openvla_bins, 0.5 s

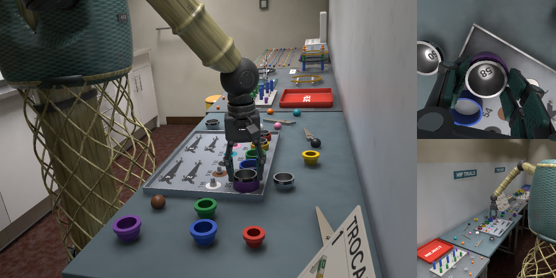R 90 78 840, 9 93 36, -99 6 10, 56. Base. Camera 431, -9 -93 -35

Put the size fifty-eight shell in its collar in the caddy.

128 128 129 127 128 128 159 128 128 128
